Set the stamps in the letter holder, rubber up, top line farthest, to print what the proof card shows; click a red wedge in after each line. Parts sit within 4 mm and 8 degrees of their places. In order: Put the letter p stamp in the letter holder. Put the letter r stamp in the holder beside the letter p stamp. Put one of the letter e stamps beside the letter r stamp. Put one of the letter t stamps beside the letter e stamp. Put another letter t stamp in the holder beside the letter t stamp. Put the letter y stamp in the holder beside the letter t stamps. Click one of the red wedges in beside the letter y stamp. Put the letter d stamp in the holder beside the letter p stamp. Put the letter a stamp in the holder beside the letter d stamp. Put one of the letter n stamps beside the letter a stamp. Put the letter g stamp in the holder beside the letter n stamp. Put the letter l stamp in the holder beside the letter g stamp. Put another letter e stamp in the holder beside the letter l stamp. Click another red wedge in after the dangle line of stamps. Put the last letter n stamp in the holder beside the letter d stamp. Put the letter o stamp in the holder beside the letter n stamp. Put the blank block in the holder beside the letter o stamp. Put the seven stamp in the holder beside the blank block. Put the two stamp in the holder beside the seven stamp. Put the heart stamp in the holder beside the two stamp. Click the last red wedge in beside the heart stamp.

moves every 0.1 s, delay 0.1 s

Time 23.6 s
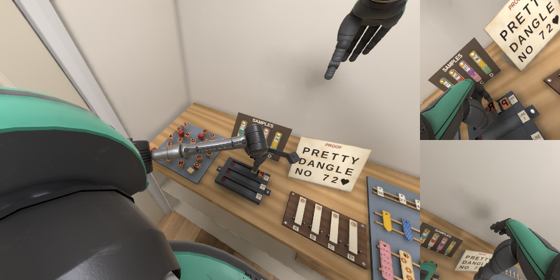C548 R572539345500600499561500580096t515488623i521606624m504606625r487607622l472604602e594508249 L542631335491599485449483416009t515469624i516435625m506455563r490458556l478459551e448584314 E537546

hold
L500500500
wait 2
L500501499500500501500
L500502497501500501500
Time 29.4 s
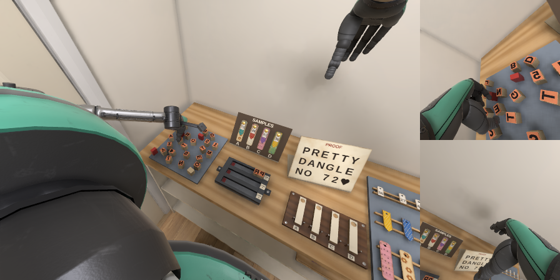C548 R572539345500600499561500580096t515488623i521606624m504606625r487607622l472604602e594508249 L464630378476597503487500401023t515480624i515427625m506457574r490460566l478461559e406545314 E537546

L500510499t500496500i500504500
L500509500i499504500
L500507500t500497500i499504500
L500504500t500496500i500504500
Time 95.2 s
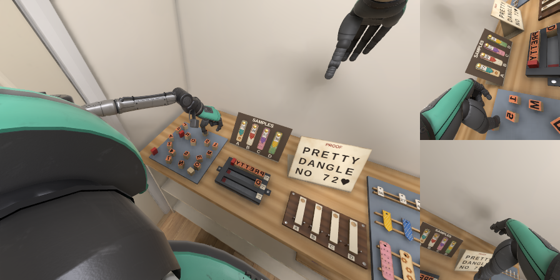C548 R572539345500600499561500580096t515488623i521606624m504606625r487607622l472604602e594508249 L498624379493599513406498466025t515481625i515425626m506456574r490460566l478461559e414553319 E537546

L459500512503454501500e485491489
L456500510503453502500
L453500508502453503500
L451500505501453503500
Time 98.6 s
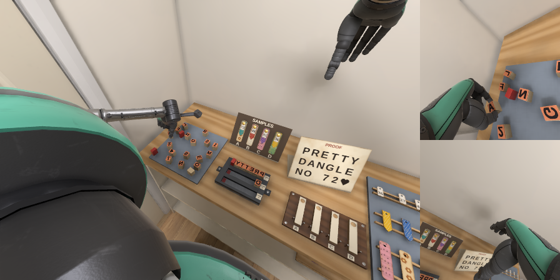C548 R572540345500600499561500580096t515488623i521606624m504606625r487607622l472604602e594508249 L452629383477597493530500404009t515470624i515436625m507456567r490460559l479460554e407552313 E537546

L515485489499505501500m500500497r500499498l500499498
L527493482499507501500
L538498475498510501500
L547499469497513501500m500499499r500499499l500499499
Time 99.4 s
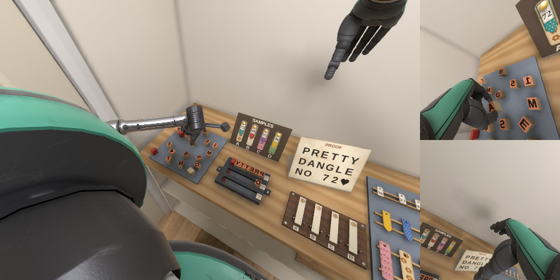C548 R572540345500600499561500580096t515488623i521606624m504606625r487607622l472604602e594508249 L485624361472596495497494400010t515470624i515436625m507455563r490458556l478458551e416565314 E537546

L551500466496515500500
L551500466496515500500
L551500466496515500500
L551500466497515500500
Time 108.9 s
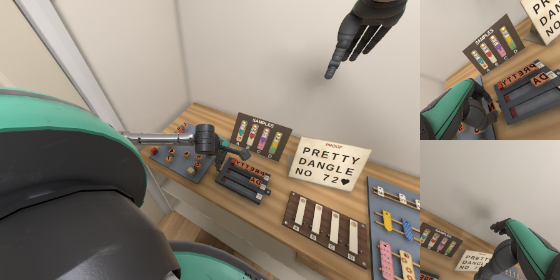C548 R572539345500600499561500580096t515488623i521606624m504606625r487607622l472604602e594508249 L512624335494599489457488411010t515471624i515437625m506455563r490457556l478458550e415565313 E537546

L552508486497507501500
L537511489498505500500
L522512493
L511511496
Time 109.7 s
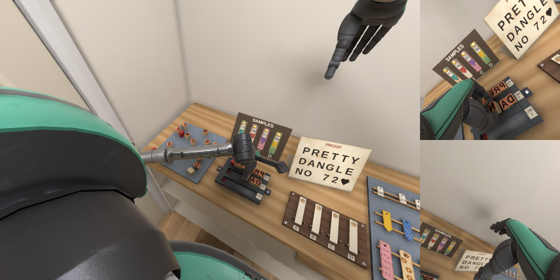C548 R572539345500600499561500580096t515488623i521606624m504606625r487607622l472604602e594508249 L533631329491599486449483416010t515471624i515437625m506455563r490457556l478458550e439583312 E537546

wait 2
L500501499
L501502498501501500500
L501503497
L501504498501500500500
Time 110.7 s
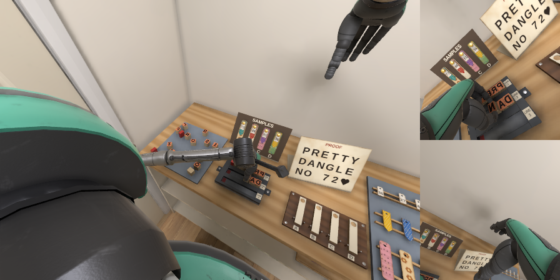C548 R572539345500600499561500580096t515488623i521606624m504606625r487607622l472604602e594508249 L534633328492599488448485416010t515471624i515437625m506455563r490457556l478458550e439584311 E537546

L499503496507500495500
L499504496508500495500
L499505496508500495500
L500503497505500497500
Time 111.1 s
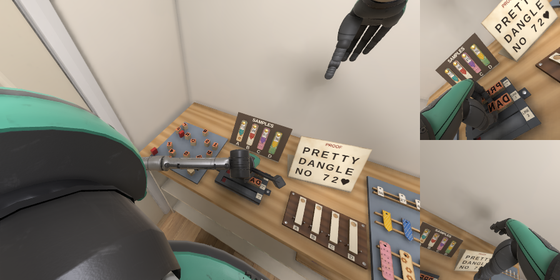C548 R572539345500600499561500580096t515488623i521606624m504606625r487607622l472604602e594508249 L534635327499600500448500415010t515471624i515437625m506455563r490457556l478458550e435584309 E537546

L500501498
hold
hold
L500500500t500490497i502511497
L500501500t500496499i501504499
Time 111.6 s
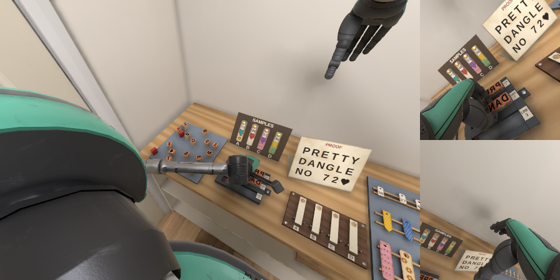C548 R572539345500600499561500580096t515488623i521606624m504606625r487607622l472604602e594508249 L534635327500600501448501415010t515471624i515437625m506455563r490457556l478458550e435585308 E537546

Lt500501500i500499500
hold
L500500499t501502500i500498500
Lt501502500i500498500
L499498499t500505500i500494500m500500502r500501502l500501501
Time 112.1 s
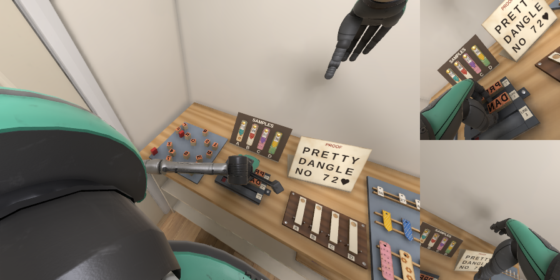C548 R572539345500600499561500580096t515488623i521606624m504606625r487607622l472604602e594508249 L534636326500600501448501415013t515473624i515434625m506455563r490457556l478458550e435585308 E537546

L499497499t500507500i500492500m500501505r500503503l501503503
L499495499m500500506r500502506l500501504
L500493499i500496500m500500506r500501504l501501503
L500486499m500500505l501500505
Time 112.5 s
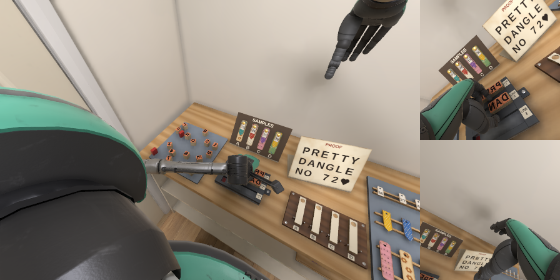C548 R572539345500600499561500580096t515488623i521606624m504606625r487607622l472604602e594508249 L533634326500600501448501415023t515480624i515427625m506456569r490460560l478460554e435584309 E537546

L500480500m500501504r500499504
L500478504500501500500l500500504
L499480511500503500500l500500502
L498486527500507500500m500500501r500500502
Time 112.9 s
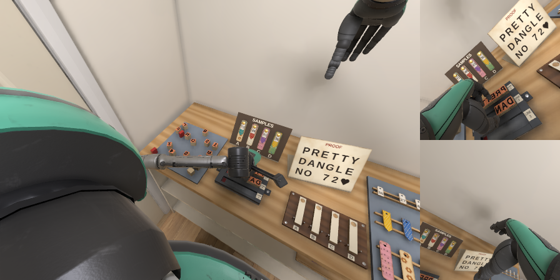C548 R572539345500600499561500580096t515488623i521606624m504606625r487607622l472604602e594508249 L533626327500600501447501415024t515480624i515426625m506457573r490459564l479461559e434583310 E537546

L496493544500511500500
L491498558500516500500r500501501
L486500566500520500500e484467518
L480500566500522500500
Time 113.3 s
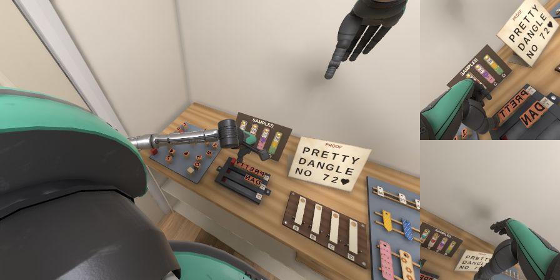C548 R572539345500600499561500580096t515488623i521606624m504606625r487607622l472604602e594508249 L531624347499600501432501427024t515480624i515426625m506457574r490460566l479461559e430575316 E537546

L474499560500523500500
L468499550500523500500
L463499541500523500500
L457500531500523500500
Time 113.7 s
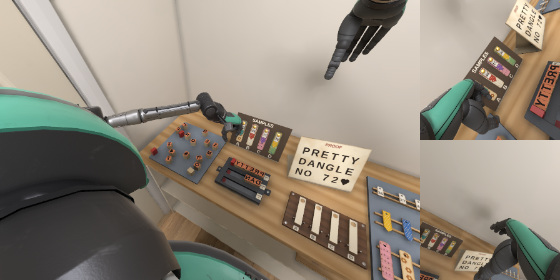C548 R572540345500600499561500580096t515488623i521606624m504606625r487607622l472604602e594508249 L519624371499600501411500454024t515480624i515426625m506457574r490460566l479461559e424563321 E537546

L452500521500523499500
L447500511500523499500
L444501502499523500500
L446504494499521500500
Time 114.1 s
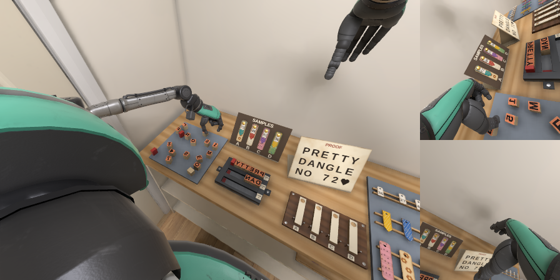C548 R572539345500600499561500580096t515488623i521606624m504606625r487607622l472604602e594508249 L498624379500600501401500485024t515480624i515426625m506457574r490460566l479461559e418556320 E537546

L452507490500517500500
L466509491500512501500
L480510494499507501500
L492510496
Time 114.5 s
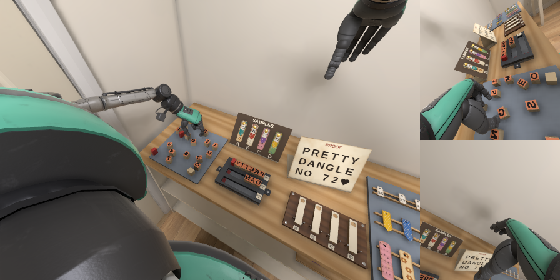C548 R572539345500600499561500580096t515488623i521606624m504606625r487607622l472604602e594508249 L480627376500600501400500507024t515480624i515426625m506457574r490460566l479461559e411550317 E537546

L498508498
hold
L500501500
hold
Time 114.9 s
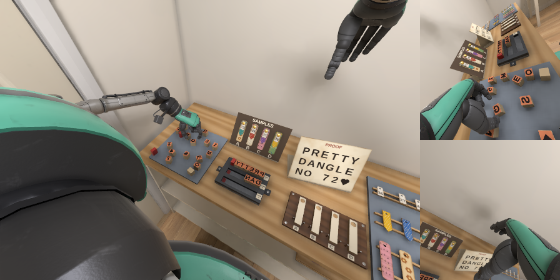C548 R572539345500600499561500580096t515488623i521606624m504606625r487607622l472604602e594508249 L479630375500600500400500509024t515480624i515426625m506457574r490460566l479461559e411551317 E537546

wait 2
L500504500500501500500t500496500i500505500
L500508500
L500511499t500496500i500505500
L500511499t500497500i500505500
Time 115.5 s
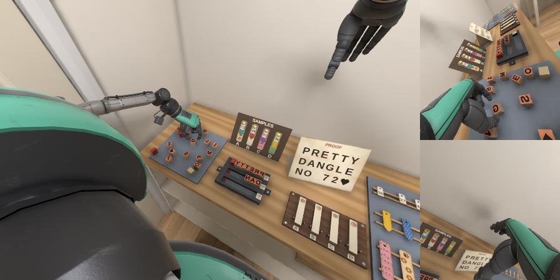C548 R572539345500600499561500580096t515488623i521606624m504606625r487607622l472604602e594508249 L479632375500600500400500509019t515477624i515430625m506457574r490460566l479461559e412553317 E537546

L500509500t500497500i500505500
L500506500t500497500i500505500
L500504500t500497500i500505500
L500503500t499497500i500505500
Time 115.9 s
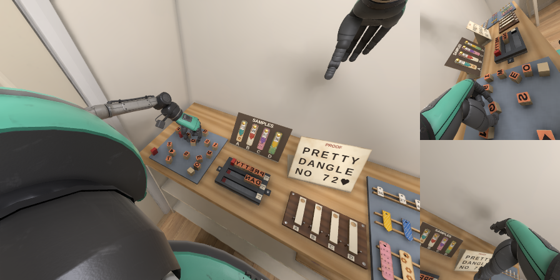C548 R572539345500600499561500580096t515488623i521606624m504606625r487607622l472604602e594508249 L479635375500600500400500509013t516474624i516435625m506457574r490460566l479461559e413555317 E537546

Lt500501500i500501500
Lt500495499i500505498m500500499r500500499
Lt501489497i501510496m500500497r500500497l500500498
L500499500t501485496i502513495l501500497
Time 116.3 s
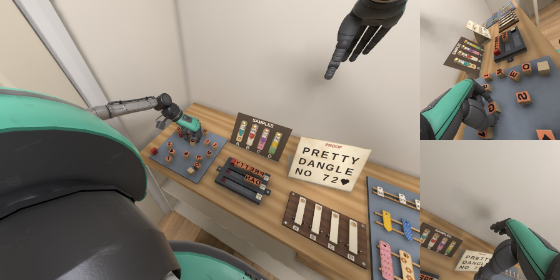C548 R572539345500600499561500580096t515488623i521606624m504606625r487607622l472604602e594508249 L479636375500600500400500509012t515474624i515437625m506457574r490460566l479461559e413556317 E537546

L500496500i502512496m500500497r500500497
L500492500m500500497r500500497l501499498
L500485499m500500497r500500497l500500498
L500478499m500500497r500500497l500500498
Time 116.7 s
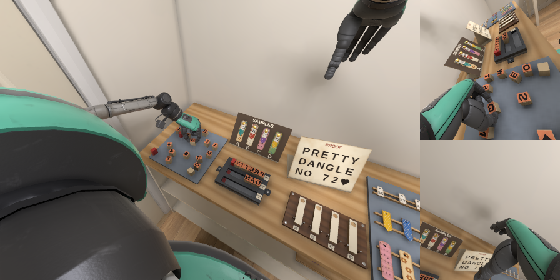C548 R572539345500600499561500580096t515488623i521606624m504606625r487607622l472604602e594508249 L479634375500600500400500509010t515472624i516438625m507456570r490460562l479460556e412554317 E537546

L503476499500499500500
L509478499500496500500m500500497r500499497l500499498
L522485498499490501500
L535492496498484502500m500500497l500499498
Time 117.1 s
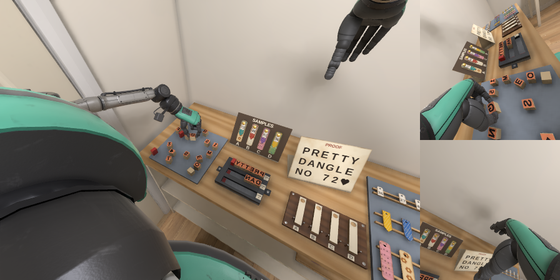C548 R572539345500600499561500580096t515488623i521606624m504606625r487607622l472604602e594508249 L481626375500600500400500507010t515472624i516438625m507456567r491460559l479460554e410549317 E537546

L547498489497477502500t502487497r499499499l500499498
L553499483497472503500
L551499475497471503500m500499498r499499499
L546499469497472503500
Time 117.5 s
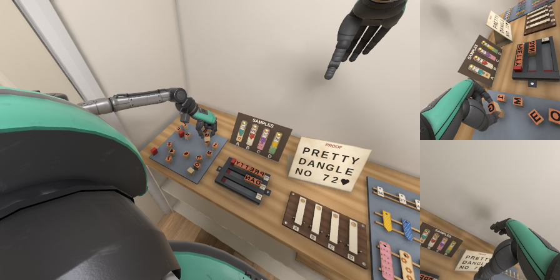C548 R572539345500600499561500580096t515488623i521606624m504606625r487607622l472604602e594508249 L499624370496600495403495476010t516472624i516438625m507456564r490459557l478458551e414552318 E537546

L541500460497471504500e515524500
L539501450498468505500r500498499
L536503444499468505500
L531505444499472505500
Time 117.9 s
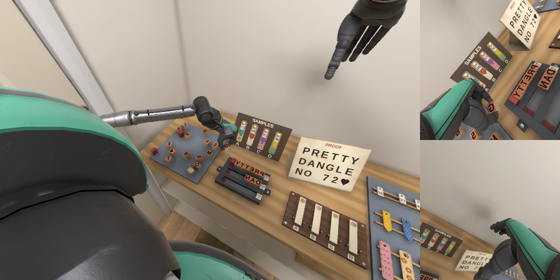C548 R572539345500600499561500580096t515488623i521606624m504606625r487607622l472604602e594508249 L519624350493599488427487433010t516472624i515438625m507455562r490457556l478458551e424566319 E537546

L523509453499479504500
L515512467500487503500
L508512482500493502500
L504510492
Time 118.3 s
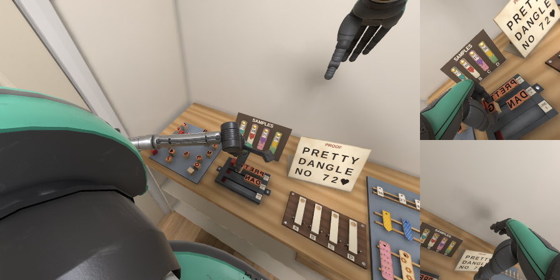C548 R572539345500600499561500580096t515488623i521606624m504606625r487607622l472604602e594508249 L527627333492599486447483417010t516472624i515438625m507455562r490457556l478458551e432576316 E537546

L501508497
hold
L500501500
hold
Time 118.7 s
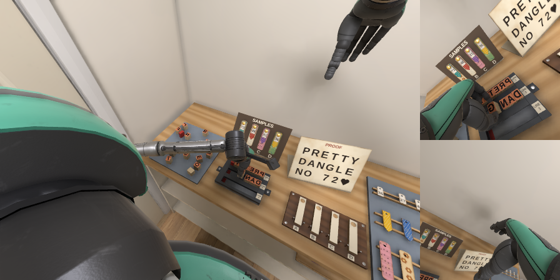C548 R572539345500600499561500580096t515488623i521606624m504606625r487607622l472604602e594508249 L528631331491599485449483416010t516472624i515438625m507455562r490457556l478458551e434578315 E537546

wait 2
L501501500500500501500
L502503500499500502500
L502504499
L502505499499500501500
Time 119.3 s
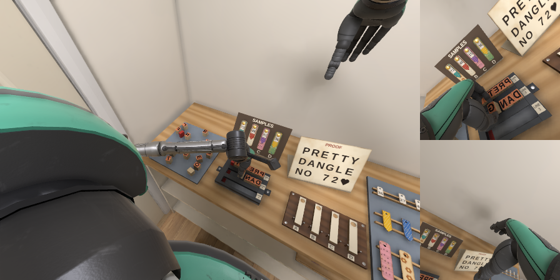C548 R572539345500600499561500580096t515488623i521606624m504606625r487607622l472604602e594508249 L529632331489598484449481416010t516472624i515438625m507455562r490457556l478458551e435579315 E537546

L501505499
L501504500t501486496
L502503501502500499500
L502503499504500497500
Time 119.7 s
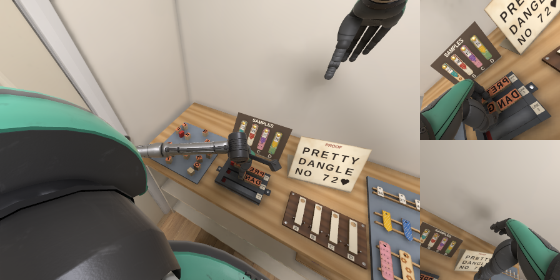C548 R572539345500600499561500580096t515488623i521606624m504606625r487607622l472604602e594508249 L529633331489598484449480416010t516472624i515438625m507455562r490457556l478458551e436579315 E537546

L500503497506500496500
L499504496508500495500
L499505496509500495500
L500504497507500496500
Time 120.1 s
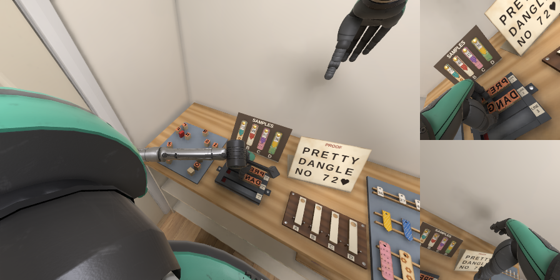C548 R572539345500600499561500580096t515488623i521606624m504606625r487607622l472604602e594508249 L530635330495600494448492415010t516472624i515438625m507455562r490457556l478458551e433580312 E537546

L500501498
L500500499501500499500
hold
hold
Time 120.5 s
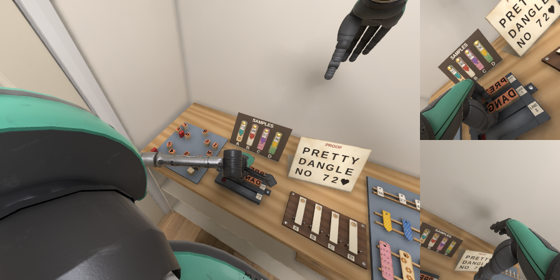C548 R572539345500600499561500580096t515488623i521606624m504606625r487607622l472604602e594508249 L530636330498600499448498415010t516472624i515438625m507455562r490457556l478458551e432581311 E537546

L500501500t500493498i501506498
Lt501500500i500501500
L500501500t500501500i500499500
Lt500501500i500498500
L500501500t500501500i500497500
L500500499t500502500i500496500
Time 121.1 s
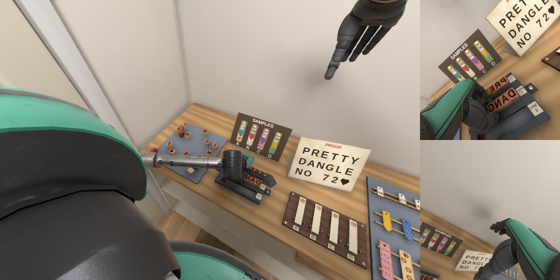C548 R572539345500600499561500580096t515488623i521606624m504606625r487607622l472604602e594508249 L530636330498600499448498415013t515474624i515437625m507455562r490457556l478458551e432581311 E537546

L500499499t500508500i500488501m500501504r500502504l500501503
L499498499t500506500i500487500m500501506r500501503
L499496500i500486500m500500506r500502506l501502506
L500493501i500487500m500500506r500500504
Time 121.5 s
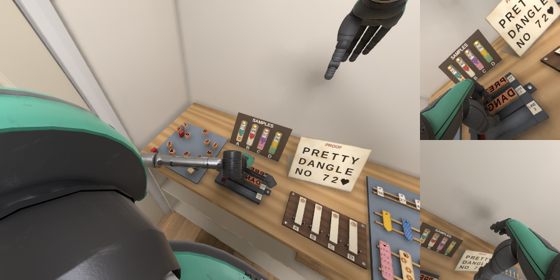C548 R572539345500600499561500580096t515488623i521606624m504606625r487607622l472604602e594508249 L530636329498600499448498415021t515480624i516432625m507456566r490458559l478459553e432581311 E537546

L501486501i499488501m499500506r500500504l500500503
L500478502r500500502l500500502
L498476504500499500500i499494501m500500502r500500502l500500502e499491508
L495478506500498500500i500503500
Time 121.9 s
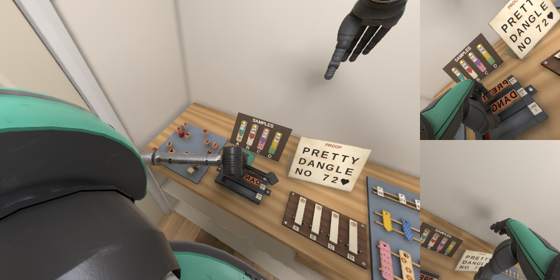C548 R572539345500600499561500580096t515488623i521606624m504606625r487607622l472604602e594508249 L529630329498600499448498414028t515481624i515419625m506456573r490459564l478460558e431579312 E537546

L487485515500493500500i500507500r500501501
L477493526500487500500i500507500r500501501
L467498537500482500500
L460500546500478500500
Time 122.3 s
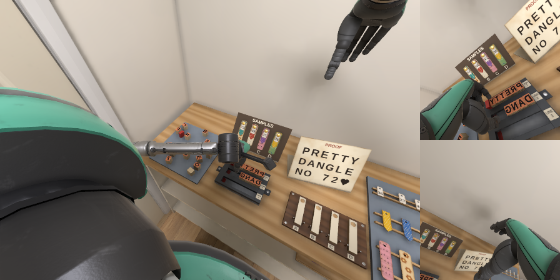C548 R572539345500600499561500580096t515488623i521606624m504606625r487607622l472604602e594508249 L524624336498600499458498409026t515481624i515424625m506456574r490459565l478461559e428575315 E537546

L456500551501476500500r500500501e482481503
L455500552501475500500e485481503
L454499553501475501500
L454499553501475501500
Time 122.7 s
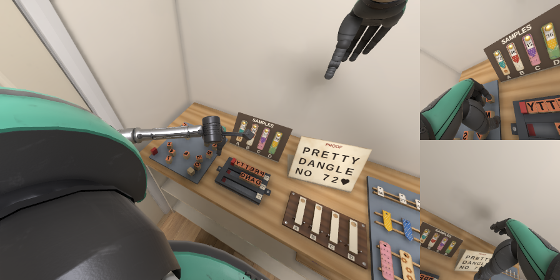C548 R572539345500600499561500580096t515488623i521606624m504606625r487607622l472604602e594508249 L506624356499600499491499400025t515481624i515425625m506456574r490460566l478461559e420567315 E537546

L455500552501475500500
L455499552501475500500
L455499552501475500500
L456501550501475500500e509501507
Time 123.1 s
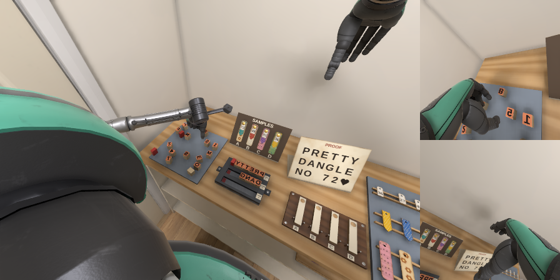C548 R572540345500600499561500580096t515488623i521606624m504606625r487607622l472604602e594508249 L484624382500600499532499405025t515481624i515425625m506456574r490460566l478461559e418564316 E537546

L461504545501478500500
L467507538501482500500
L478509526501488500500
L488510514501493500500
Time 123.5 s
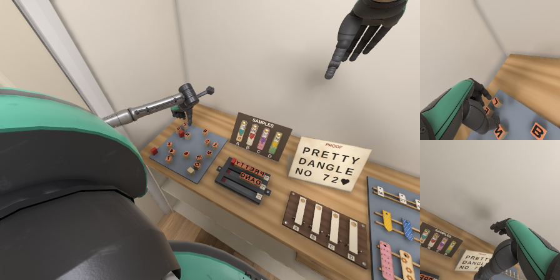C548 R572539345500600499561500580096t515488623i521606624m504606625r487607622l472604602e594508249 L469625399500600499557499418025t515481624i515425625m506456574r490460566l478461559e422565318 E537546

L496509506
L499507501
L501504500500500501500
hold
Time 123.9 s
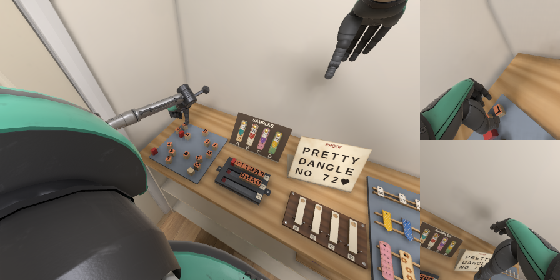C548 R572539345500600499561500580096t515488623i521606624m504606625r487607622l472604602e594508249 L465629403500600500563500422025t515481624i515425625m506456574r490460566l478461559e425567319 E537546

hold
hold
hold
L500504499t500496500i500505500
L501508499
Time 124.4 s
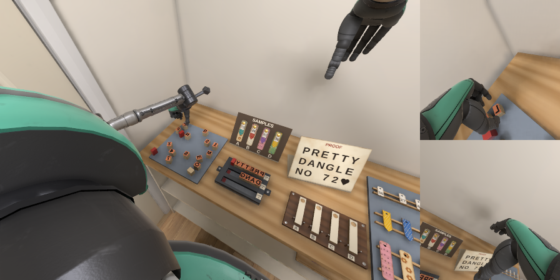C548 R572539345500600499561500580096t515488623i521606624m504606625r487607622l472604602e594508249 L466630403500600500563500422025t515481624i515426625m506456574r490460566l478461559e426568319 E537546

L501511499t500496500i500505500
L500511500t500497500i500505500
L500509500t500497500i500505500
L500506500t499497500i500506500
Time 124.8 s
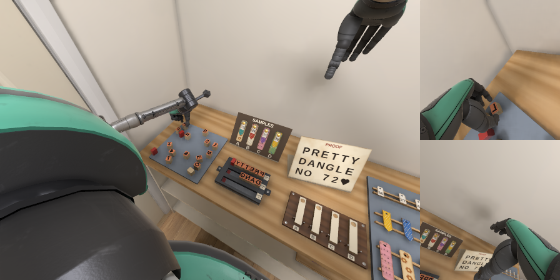C548 R572539345500600499561500580096t515488623i521606624m504606625r487607622l472604602e594508249 L466634402500600500563500422018t515477624i515431626m506456574r490460566l478461559e427569319 E537546

L500504500t499496500i500506500
L500503499t500496500i501506500
Lt500501500i500502499
Lt501495499i501506498r500500499
